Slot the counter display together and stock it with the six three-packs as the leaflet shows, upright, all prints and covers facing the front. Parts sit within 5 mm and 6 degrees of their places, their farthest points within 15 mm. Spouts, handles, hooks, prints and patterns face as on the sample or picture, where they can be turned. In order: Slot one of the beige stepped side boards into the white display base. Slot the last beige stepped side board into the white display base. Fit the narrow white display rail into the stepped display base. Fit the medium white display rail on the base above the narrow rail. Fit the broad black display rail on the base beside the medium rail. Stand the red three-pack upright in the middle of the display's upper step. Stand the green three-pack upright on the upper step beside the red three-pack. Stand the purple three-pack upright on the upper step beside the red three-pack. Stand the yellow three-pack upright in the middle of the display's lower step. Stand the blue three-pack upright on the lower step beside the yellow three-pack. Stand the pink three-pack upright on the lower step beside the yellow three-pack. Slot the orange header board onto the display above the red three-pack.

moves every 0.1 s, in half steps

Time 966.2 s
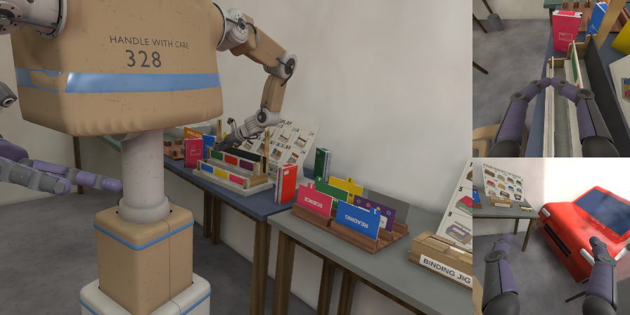C516 R466531335598520496503465406126t500426646i500574647e357523375 L487589600439557555568503573000t500506646i500493647e541496549

B499500500
B491503500
B477507499
B464511498
B461512498
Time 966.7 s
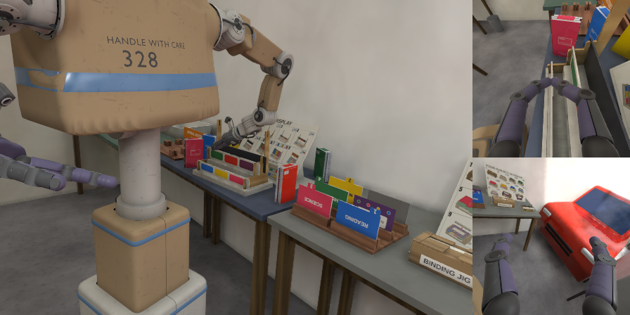C516 R461531341598520495503465406126t500426646i500574647e351522383 L483588606439557555569503573000t500507646i500493646e535496556

B467510499
B481505500
hold
Lt500498499i500503499
hold
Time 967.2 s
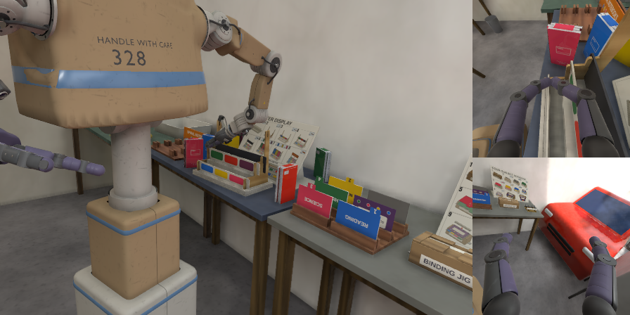C516 R455531348598520495502465406126t500426646i500574647e346523389 L477589613439557555569503573000t500507646i500493646e530496563

hold
Li500503498
hold
hold
hold
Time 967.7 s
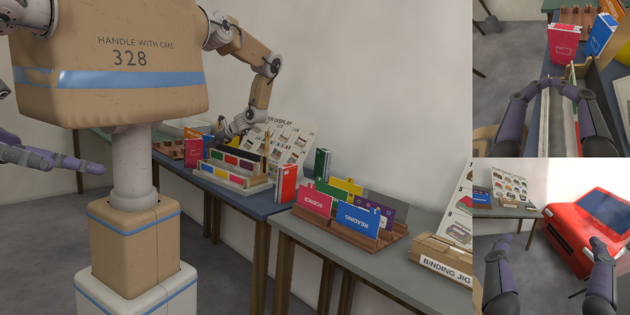C516 R454531349598520495502465406126t500426646i500574647e346522390 L477589614439557555569504573000t500507646i500493646e530496563

L507484501494498496500i500503499
L517474507487498491500
L525466510481498485500
L533464508479498481500
L538478505481500476500
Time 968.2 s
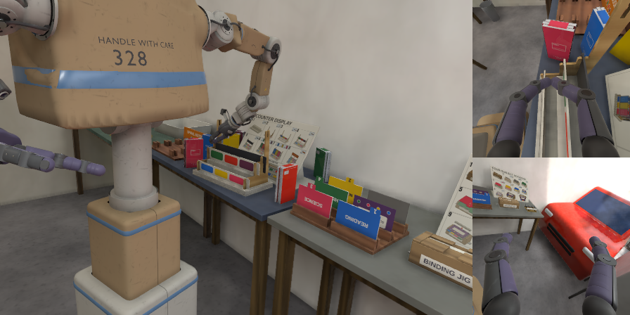C516 R455531349598520495502465406126t500426646i500574647e346523390 L482583616444569547568506573000t500507646i500493646e528482568

L541496502485504474500
L536512500489504479500
L529518499495504485500
L517514498498502492500
hold
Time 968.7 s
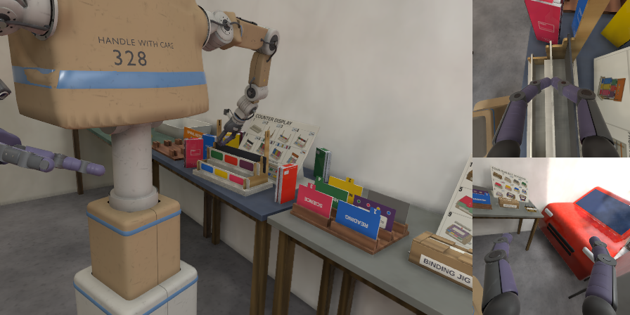C516 R455531349598520495502465406126t500426646i500574647e346523390 L491586616458580542571500571000t500507646i500493646e527477569

hold
Lt500497499
hold
Li500504499
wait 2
L499500498
L499504498
L499506498
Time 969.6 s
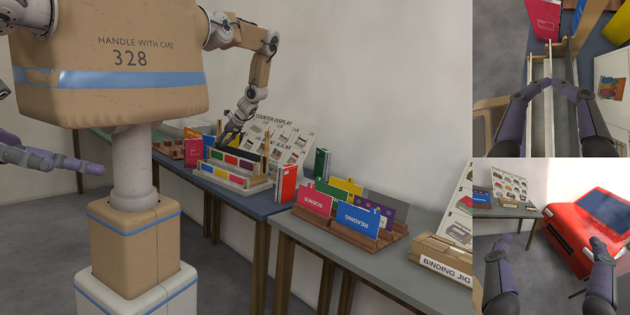C516 R455531349598520495502465406126t500426646i500574647e346523390 L491587616458581542571500571000t500507646i500493646e527477569

L497508499
L497508499
L499508498
L500508500i500503498
L499508498
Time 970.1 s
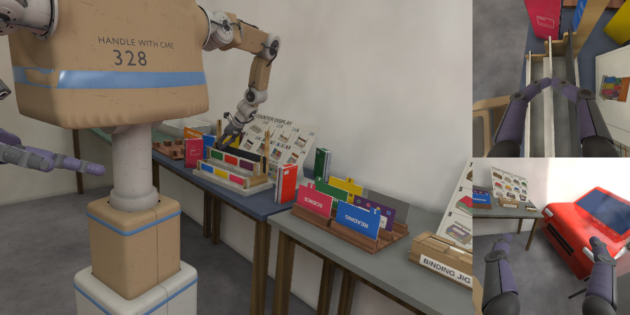C516 R455531349598520495502465406126t500426646i500574647e346523390 L491590616458580542571500571000t500507646i500493646e527481569

L499506498t500498499
L499506498501502497500
L499506498
L499506498500500500500
L499506498
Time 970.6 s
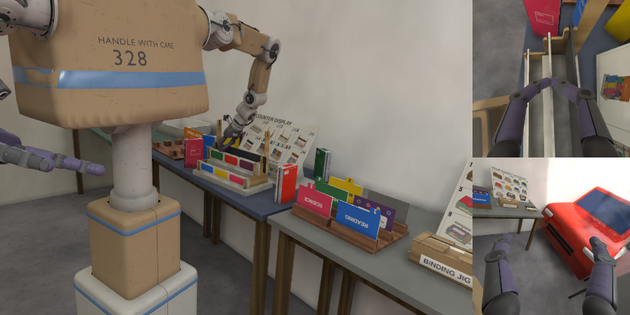C516 R455531349598520495502465406126t500426646i500574647e346523390 L491593616459581542571500570000t500507646i500493646e528483568

L499506498
L501506497t500496498i500506498
L503508496
L503510496
Lt500496499i500506498
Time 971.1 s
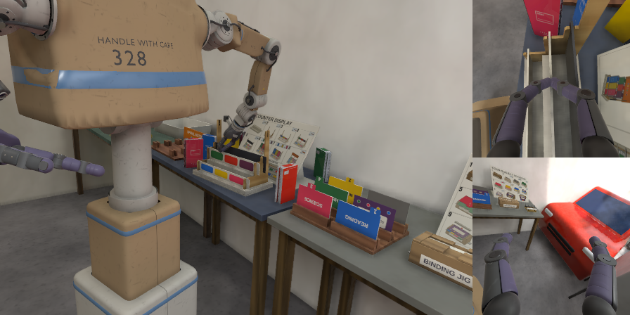C516 R454531349598520495502465406126t500426646i500574647e346522390 L491593616458580543571500571000t500505645i500495645e528485568

hold
Lt500495499i500507498
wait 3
L501504497
L499498498500500500500
hold
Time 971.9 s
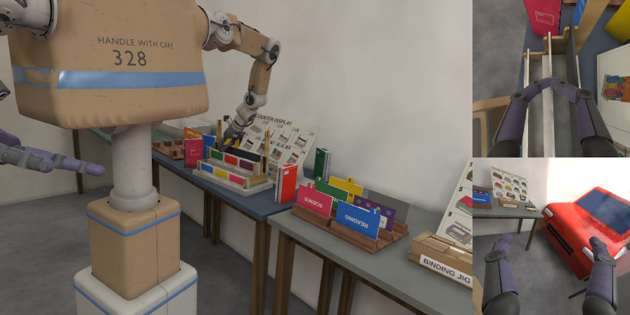C516 R455531349598520495502465406126t500426646i500574647e346523390 L491593616458580543571499571000t500505646i500494646e528484568

Lt500494497i500509496
Lt500494498i500508497
Li500508497
L499496498t500493497i500510496
L504482494t500495498i500508497
L508466489t500494497i500509496
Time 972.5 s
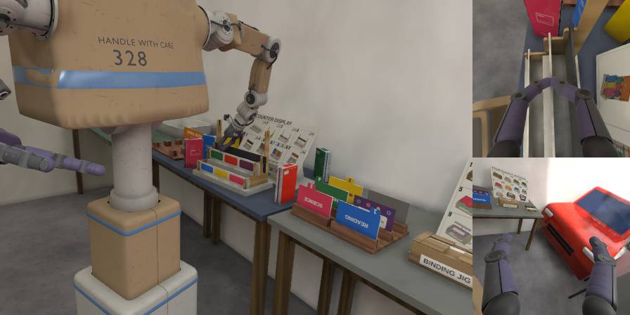C516 R455531349598520495502465406126t500426646i500574647e346523390 L492591615458580543571499571000t500505646i500494646e528483568

L513452485t500493497i500510496
L514448484i500511495
L519450484499504498500t500501498i500502497
L522456487501508497500t500516500i500486500
L529466490501516497500t500523500i500475500
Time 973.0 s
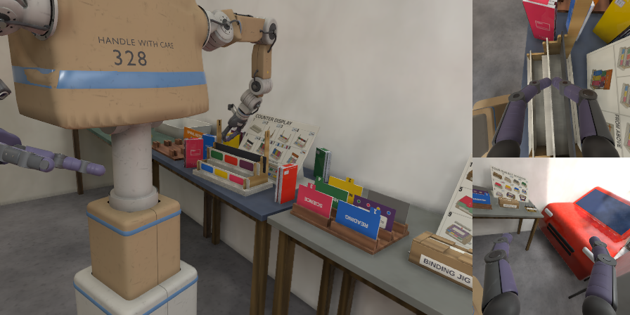C516 R455531349598520495502465406126t500426646i500574647e346523390 L497579612461581545574498567007t500513646i500489646e525469570

L534478492501522497500t500524500i500475501
L530486494503522496500t500515500
L522488496503518496500i500492500
L514492497
hold
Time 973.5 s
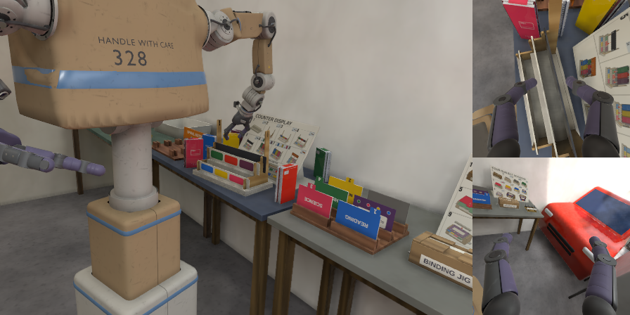C516 R455531349598520495502465406126t500426646i500574647e346523390 L503576611470581551583496556048t500533646i500468646e523464570

hold
hold
R499494498 L499494498
R499482498e497480499 L499480498e507482496
R499466498e497462499 L497462499e515464490
R499452498e496452497 L497450499e519454488
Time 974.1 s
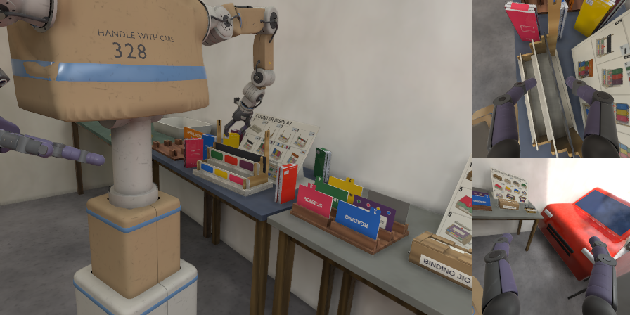C516 R455526349598520495502465406126t500426646i500574647e345519389 L503571611470581551583496556049t500533646i500468646e525460569

R499446498e496450496 L499444498e514448488
R499448498e496450497 L499446498e513450489
R496454497e497454499 L498452496e513456491
R496462497e498458501 L499462498e512464492
R499476498e502466504 L499474498e511478495
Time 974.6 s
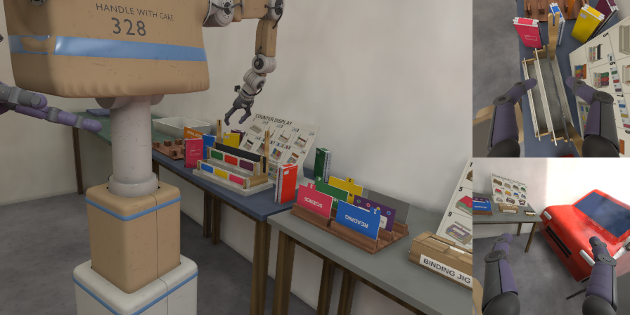C516 R454514349598520495503465406126t500426646i500574647e344506389 L503559611470581551583496556049t500533646i500468646e528448567

Le509490496
hold
hold
hold
hold
L510494497501508497500
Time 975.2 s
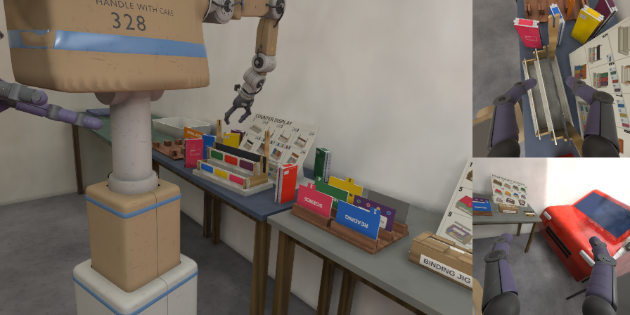C516 R455513349598520495502465406126t500426646i500574647e345504389 L503559611470581551583496556049t500533646i500468646e529447566

L524492495501518497500
L536488491503526496500
L546486488504530496500
L551484486505534493500
L553484485505536493500
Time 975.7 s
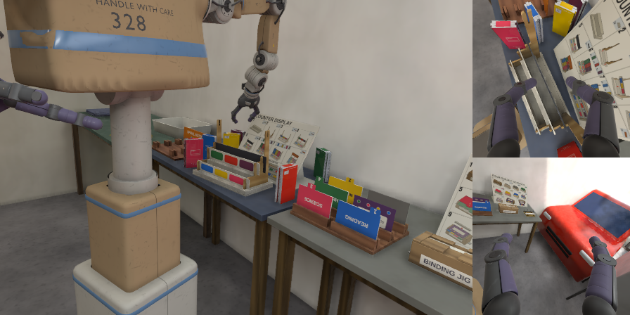C516 R455513349598520495502465406126t500426646i500574647e345504389 L514557609486580558593491535049t500533646i500468646e530444565

L554484482506536495500
L555484481506536495500
L555486479508536494500
L555486475508536494500
L553486471508536494500
